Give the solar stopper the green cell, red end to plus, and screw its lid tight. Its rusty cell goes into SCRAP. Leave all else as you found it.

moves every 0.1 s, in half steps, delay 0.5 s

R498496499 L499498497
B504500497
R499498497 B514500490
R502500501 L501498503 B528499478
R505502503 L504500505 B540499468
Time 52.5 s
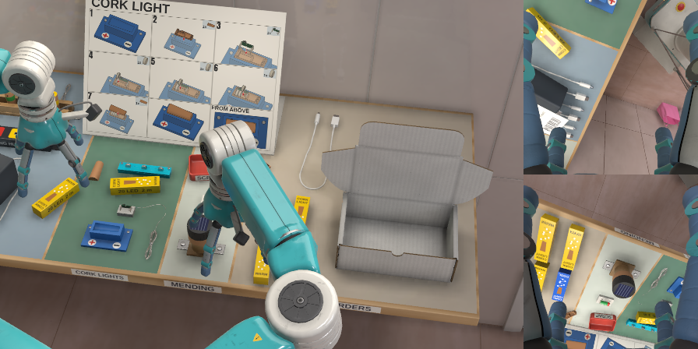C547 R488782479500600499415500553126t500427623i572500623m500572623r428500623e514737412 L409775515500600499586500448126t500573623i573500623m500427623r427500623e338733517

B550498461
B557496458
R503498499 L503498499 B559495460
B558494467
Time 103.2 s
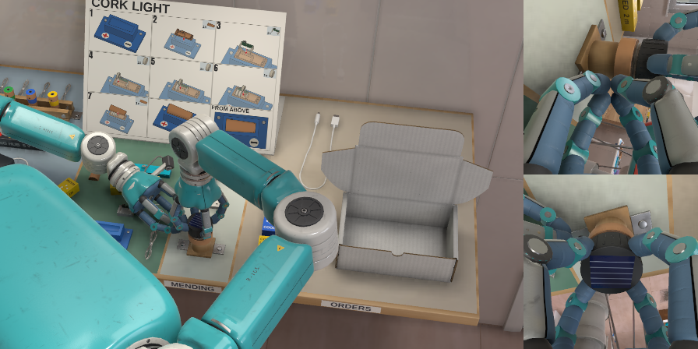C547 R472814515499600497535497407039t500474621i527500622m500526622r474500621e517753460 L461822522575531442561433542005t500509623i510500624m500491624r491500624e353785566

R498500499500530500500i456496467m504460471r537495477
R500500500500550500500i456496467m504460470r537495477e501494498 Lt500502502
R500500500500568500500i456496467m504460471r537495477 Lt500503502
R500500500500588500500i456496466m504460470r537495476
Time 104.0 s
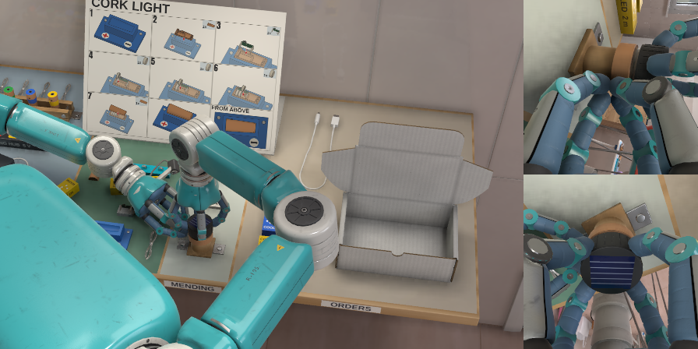C547 R472814515499600498501498400039t500474621i527500622m500526622r474500621e517752460 L464822520575531442561433542003t500507622i510500624m500491624r491500624e356785567

R499502497500610500500i456496466m504460470r537495476
R499500497499610502500i456496467m504460471r537495477e505492496 Lt500505503
R500500496501610503500i456496467m504460471r537495477 Lt500505503
R499500497500610500500i456496467m504460471r537495477 Lt500506503
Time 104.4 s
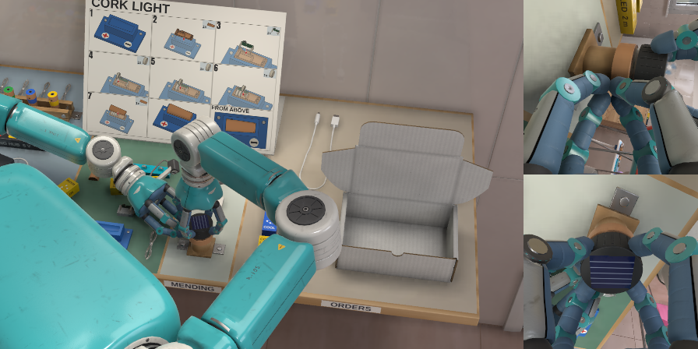C547 R472814515497600499430498428039t500474621i527500622m500526622r474500621e518751459 L464822520575531442561433542003t500507622i510500624m500491624r490500623e356785567

R499500497499610502500i456496466m504460470r537495476e498486499
R497502496501610503500i456496467m504460471r537495477 Lt500507503
R497502496502610501500i456496467m504460471r537495477
R497500496500610500500i456496467m504460471r537495477 Lt500508504
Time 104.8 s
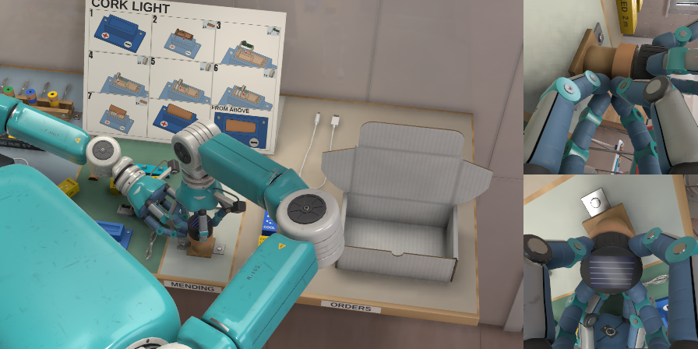C547 R472814515498600502400498502039t500474621i527500622m500526622r474500621e519749459 L464822520575531442561433543004t500508622i510500624m500491624r490500623e356785567

R496502498499610502500i456496466m504460470r537495476e490490506
R496502498499610502500i456496466m504460470r537495476 Lt500508504
R496500498502610501500i456496467m504460471r537495477
R496502498502610501500i456496467m504460471r537495477e492486502 Lt500509504
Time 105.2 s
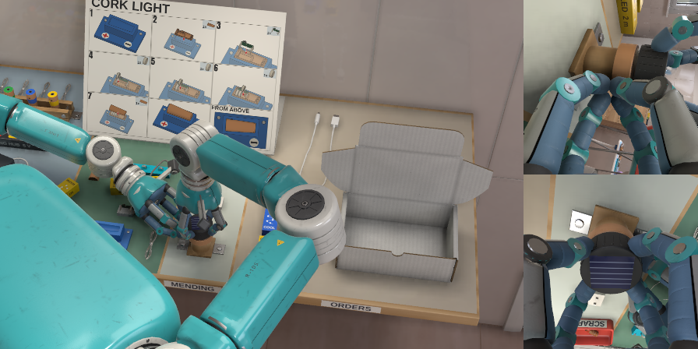C547 R473814515500600503433497575039t500474621i527500622m500526622r474500621e518747459 L464822520575531442561433542004t500508622i510500624m500491624r490500623e356785567

R496502498501610503500i456496466m504460470r537495476
R496502500499610502500i456496466m504460470r537495476
R496502500500610500500i456496466m504460470r537495476 Lt500509504
R496502500500610500500i456496466m504460470r537495476e489486503 Lt500510504
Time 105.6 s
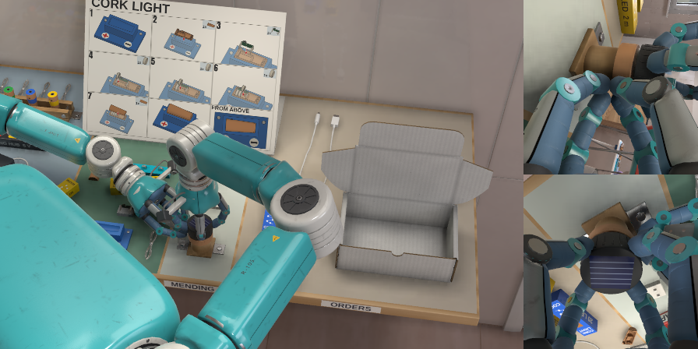C547 R472814515502600502510497599039t500474621i527500622m500526622r474500621e517744460 L464822520575531442561433542004t500508623i510500624m500491624r490500623e356785567

R496502500502610501500i456496467m504460471r537495477
R496502500502610501500i457496467m504460470r537495476
R496502500502608501500t500526485i462498476m502465479r531498483e489488503 Lt500510504
R497502501499590502500t500511496i483498494m502485495r513498496
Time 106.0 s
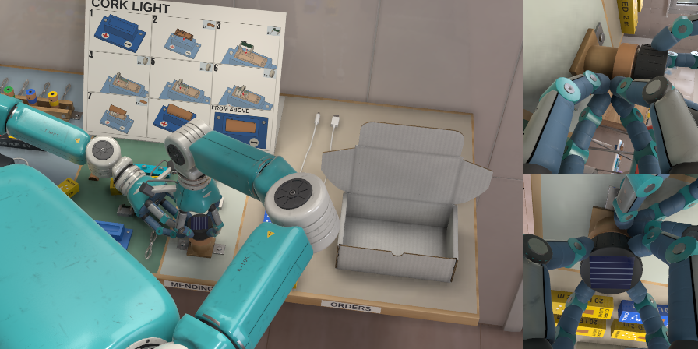C547 R472815515503600500579497561039t500474621i527500622m500526622r474500621e515742460 L464822520575532442561433542004t500508623i510500624m500491624r490500623e356785567

R497502501499566502500t500499500i500500501m500500501r500500501
R496502500500536500500t500498500i501500500m500501500r499500500 Lt500510505
R496502500500512500500t500497500i502500500m500502500r498500500
Rt500496500i503500499m500502499r497500499
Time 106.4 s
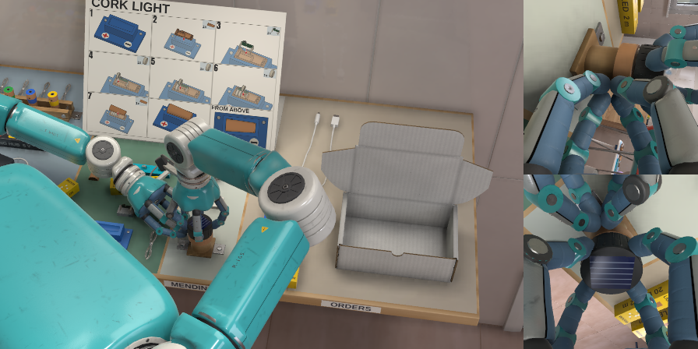C547 R472815515503600499599497483039t500474621i527500622m500527622r474500621e513739461 L463822520575532442561433542004t500509623i510500624m500491624r490500623e356785567

R498498499502500501500t500494501i507500500m500506500r492500500 Lt500511504
Rt500494501i507500501m500507500r492500501
Rt500495501m500506500
Rt500497501m500503501 Lr500500501
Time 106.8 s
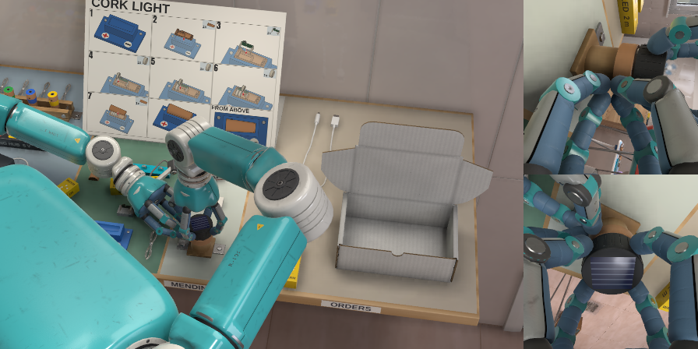C547 R472815515502600497589497454045t500472621i529500622m500530623r472500622e512738461 L463822520575531442561433542005t500509623i510500624m500491624r490500623e356785567

Rm500500501 Lt500509504
R501496498500498500500
R502490496502478501500m500499500 L502498496
R504482497505454503500 L498498499t500512504i503500500m500497500r497500500
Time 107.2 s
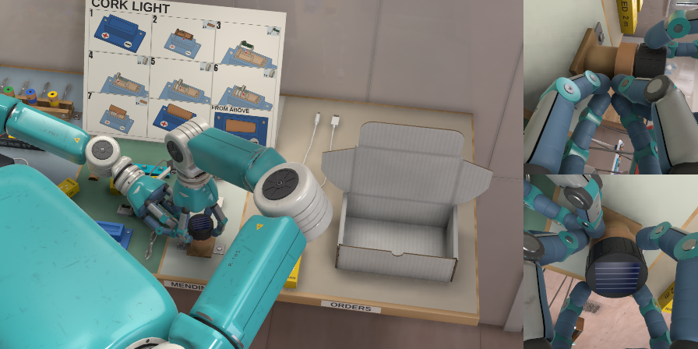C547 R472815515502600498588498453058t500465622i536500623m500537623r464500623e512738461 L463822520575531442561433542006t500510623i510500624m500491624r490500623e356785567

R504484497503428504500 L497498501t500512503m500496500
R501490498500406500500e508510498 L496496503t500510502i503500500
R498494499500396500500e505508498 Lt500507501
R498496499500392500500 L497498501t500498499
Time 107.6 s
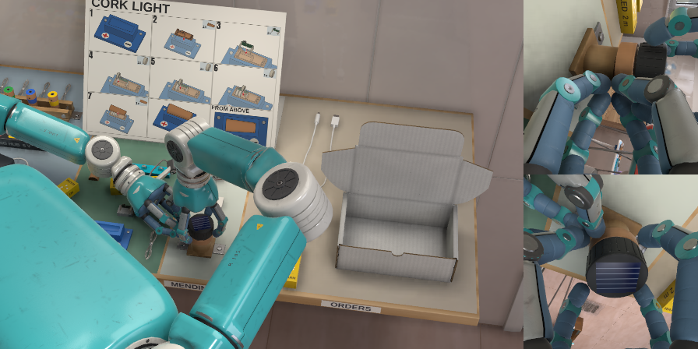C547 R472814515502600498591498459060t500464623i537500623m500537623r463500623e512738461 L463822520575531442561433543007t500511624i510500624m500491624r490500624e356785567

R499498497501392498500 Lt500493497
R499498497501392498500 Lt500492497
R500496500500392500500e505512498 Lt500494498
R500498500498392499500
